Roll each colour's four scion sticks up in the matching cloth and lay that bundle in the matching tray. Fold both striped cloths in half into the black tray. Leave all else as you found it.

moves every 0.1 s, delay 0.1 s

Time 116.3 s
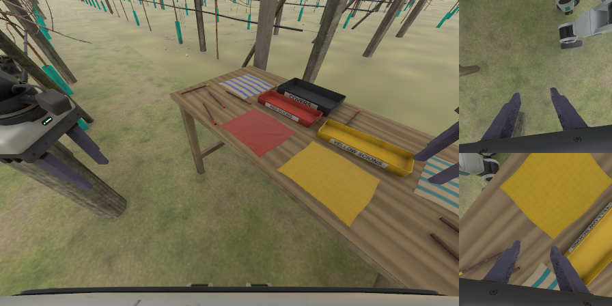C549 R624580303500600500525500597060e636533232 L416580299500600500500500400060e371503240 E500549

L501500500 B500500536
B500500529
R500500500500501500500 B500500521
R500500499 L500500501 B500500513
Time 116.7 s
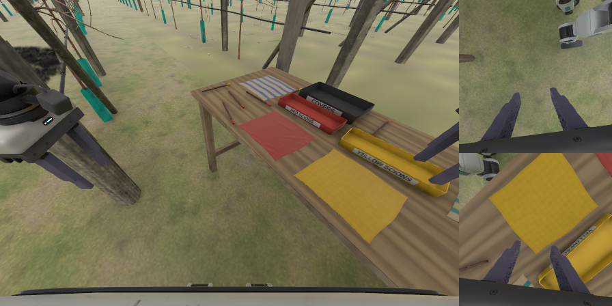C549 R624580303500600500526500597060e637533231 L416581299500600500500500400060e371503241 E500549

R501500499
B506500500
L501500500 B517500499
B530500500
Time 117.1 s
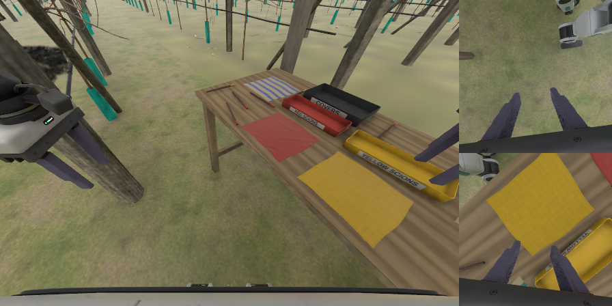C548 R624580303500600500526500597060e636534232 L416580300500600501500501400060e371503241 E500549

B541500501
B550500501
B556500500
B561500500
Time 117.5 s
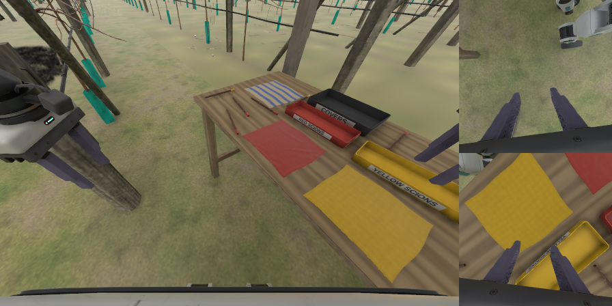C549 R624580303500600500526500597060e636533228 L416580300500600500500500400060e371503237 E500549

B563500500
B563500500
B559500500
B554500500
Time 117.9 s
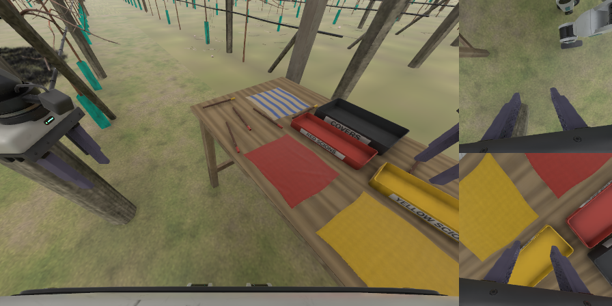C549 R624580303500600500526500597060e636533231 L416581299500600500500500400060e371503240 E500549

R500500499 B547500500
B538500500
B527500500
B515500500
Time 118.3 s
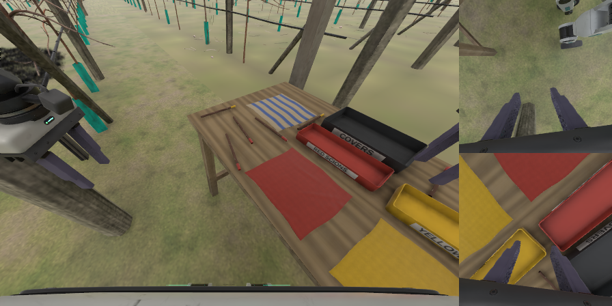C549 R624581302500600499526501597060e636533230 L416581299500600500500500400060e371503239 E500549

B505500499
B501500493
B501500484
B503500474
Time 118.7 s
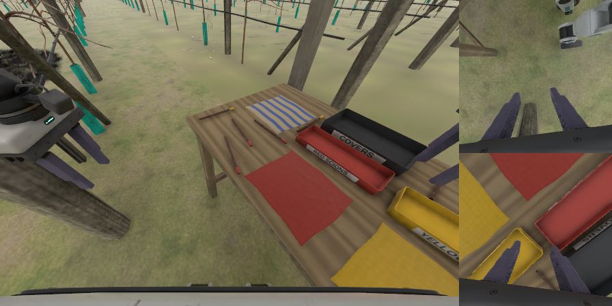C549 R624580303500600500526500597060e637533232 L416581300500600500500500400060e371503241 E500549

R501501500 B505500466
R501500499 B507500457
L501500501 B508500449
B508499442
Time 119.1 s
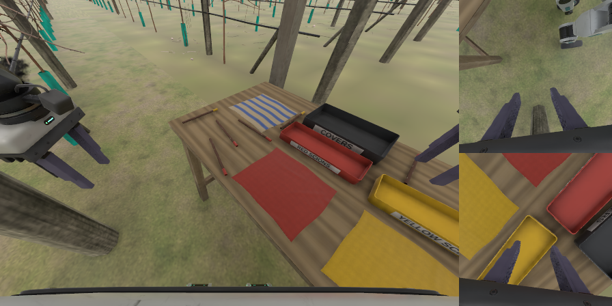C549 R624580302500600500526500597060e637533231 L417581300500600500500500400060e371503241 E500549

B509499437
R501500499 B509499431
B510500427
B510500424
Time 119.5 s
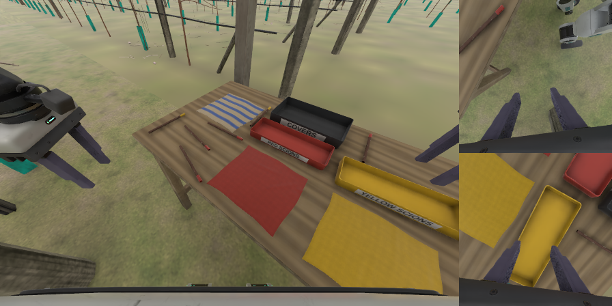C549 R624580302500600500526500597060e637534231 L417581300500600500500500400060e371502241 E500549

B511499422
B511499421
B511499421
B510499422
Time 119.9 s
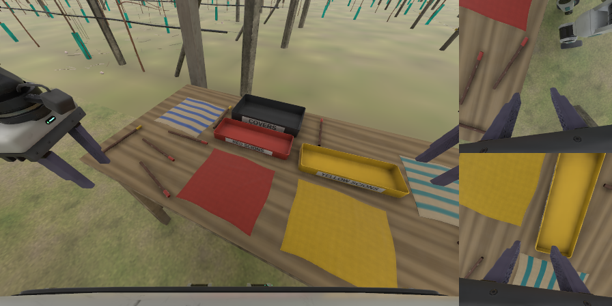C549 R624580302500600500526500597060e636533231 L417581300500600500500500400060e371502241 E500549

B510499425
B510500429
B509500434
B508499439
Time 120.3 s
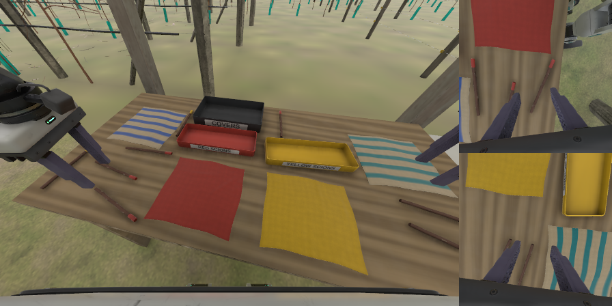C549 R624580302500600500526500597060e637533231 L417581300500600500500500400060e371502241 E500549

B507499446
B506500453
R499500500 B505500461
B504500470
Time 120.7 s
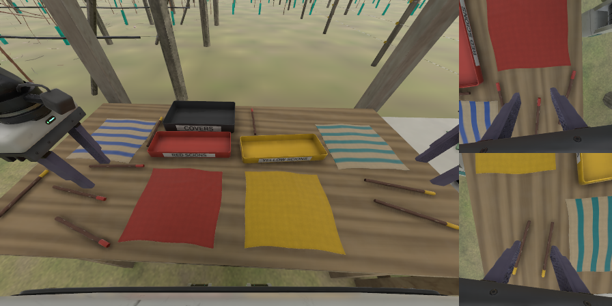C549 R624580302500600500526500597060e637534231 L417581300500600500500500400060e371502241 E500549

R500500501 B503500479
R500500501 L499500499 B502500488
R499500501
hold
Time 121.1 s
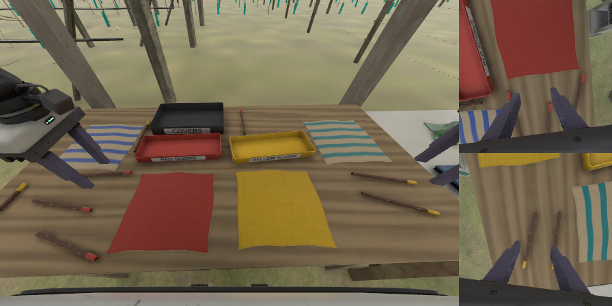C549 R624581303500600500526500597060e636533231 L416581299500600500500500400060e371503241 E500549

hold
hold
R503509498500501500496 L490509487500503500496
R506518495500502500492 L480518474500506500492
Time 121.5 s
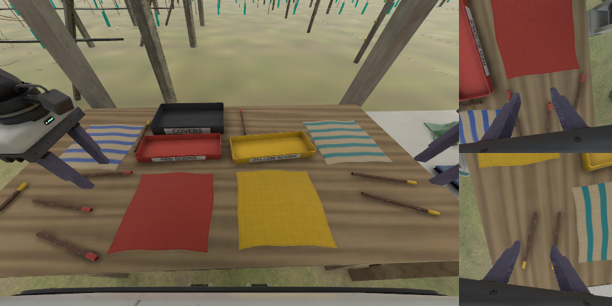C549 R624582302500600500526500596060e636534231 L414582297500600500498500400060e369506238 E500549

R506519494 L479520471500506500500
R505518495500501500500 L481518474500506500500
R506518495500502500496 L482517476499506501496
R505516496 L483517476499506501500e500584482
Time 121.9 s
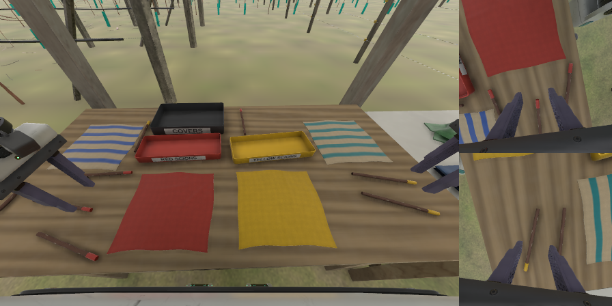C549 R627591300500600500529500596048e637535227 L406590286501600500489501401048e361537226 E500549

R505517496500502500496 L482518476499506501496e507567477
R506519495500502500500 L479519472499506501500e511549466
R507520494500502500496 L477520469499507501496e514536459
R507521494500502500500 L476522468499507501500e515522453
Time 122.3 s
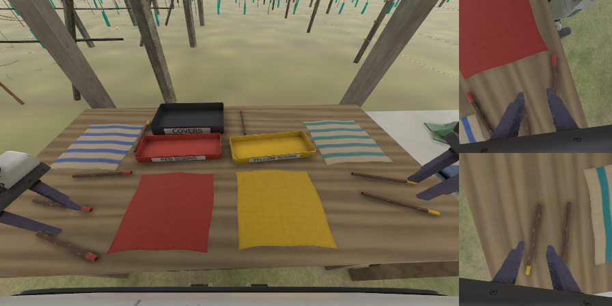C549 R630600297499600499532501595040e637536223 L397600272501600501477501403040e366562212 E500549

R507520495501502499500 L477521470499507501500e514509452
R504513497 L485512480e509502470
R501504499 L494504492e503499490
hold
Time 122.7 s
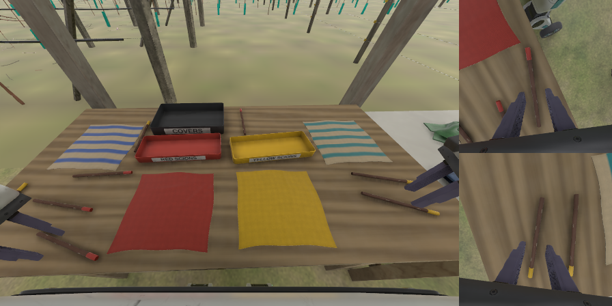C549 R631605296500600500533500594040e637536221 L392605265501600500473500404040e371565199 E500549

R500500500 L499500500500500501500
hold
R500501500500500500497 L500501500500500500497
R500512501 L501512502e498491496
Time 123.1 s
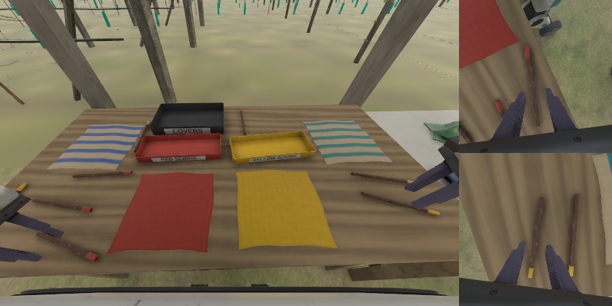C549 R631605296500600500533500594040e637536221 L392605265500600500473500404040e371565198 E500549

R499524501 L501524504500500500496e498488495
R499525500 L501525503e500494495
R500519500 L500519502
R500513500 L500512500
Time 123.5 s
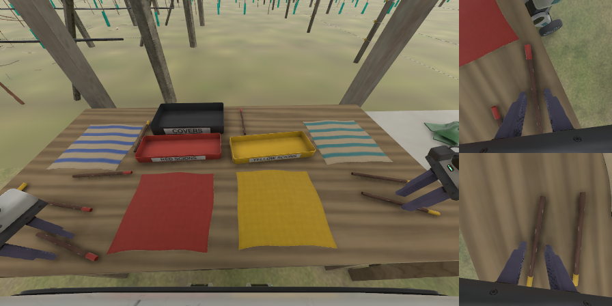C549 R631614296500600500533500594037e637536222 L392614266500600500473500404036e370562196 E500549

R500508500 L500508500
R500504500
L500501500
hold
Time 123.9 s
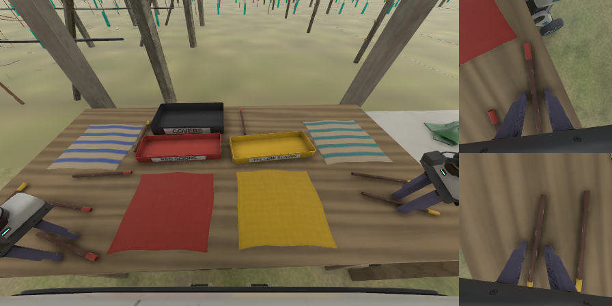C549 R631617297500600500533500594037e637536222 L392616266500600500473500404036e371562195 E500549

hold
R500500500500500500497 L500500500500500500497
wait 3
R500500500500500500497 L500500500500500500497
hold
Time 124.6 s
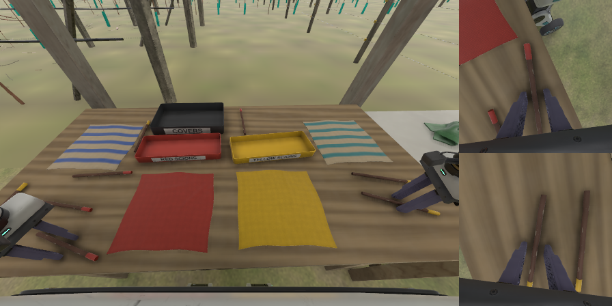C549 R631617296500600500533500594031e637536222 L392616266500600500473500404030e371562195 E500549

R500500500500500500497 L500500500500500500497
hold
R500500500500500500497 L500500500500500500497
hold
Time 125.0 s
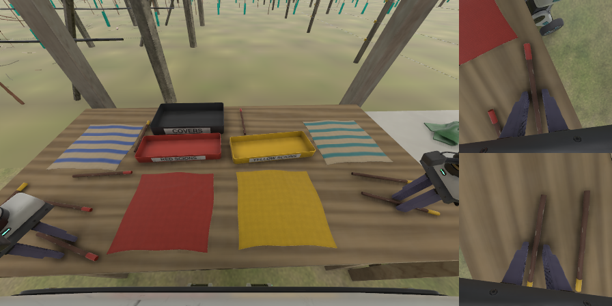C549 R631617296500600500533500594025e637536222 L392616266500600500473500404024e371562195 E500549

R500500500500500500497 L500500500500500500497
hold
R500500500500500500497 L500500500500500500497
hold
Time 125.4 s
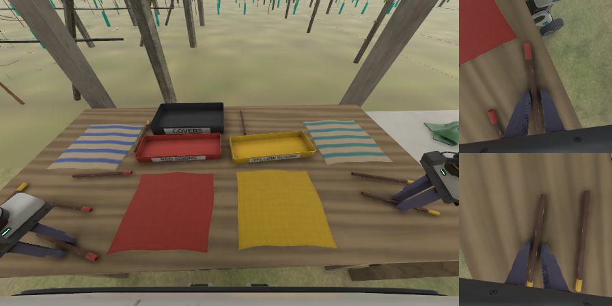C549 R631617296500600500533500594019e637536222 L392616266500600500473500404018e371562195 E500549

R500500500500500500497 L500500500500500500497
hold
R500500500500500500497 L500500500500500500497
hold
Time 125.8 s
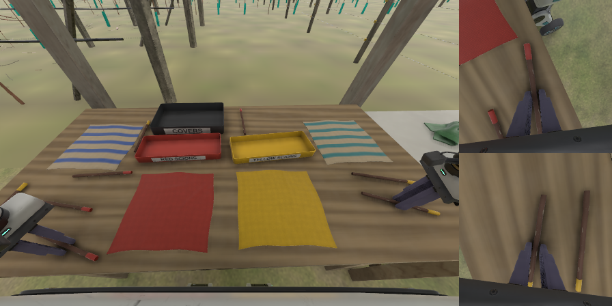C549 R631617296500600500533500594013e637536222 L392616266500600500473500404012e371562195 E500549

R500500500500500500497 L500500500500500500497
hold
R500500500500500500497
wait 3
R496488500 L503489502500499500500
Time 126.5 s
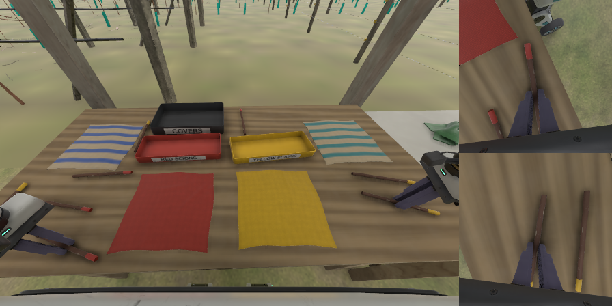C549 R631617296500600500533500594011e637536222 L392616266500600500473500404011e371562195 E500549

R491478502500499500500 L506478505
R480477504500497500500 L513476510500498500500
R468480506499495501500 L521480515499496500500
R458484509499495500500 L527484520499495500500
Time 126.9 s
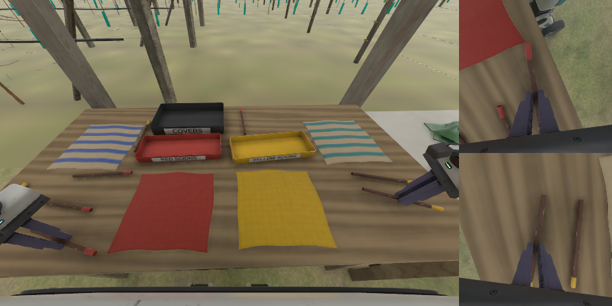C549 R625608298500600500530500595011e637536224 L396608270500600500475500403011e366557205 E500549

R452488510500495500500 L531488524500496500500
R449492510500495500500 L533492525501496499500
R449496510500495501500 L534496525501496499500
R449499510500494501500e494497533 L534499525500496499500
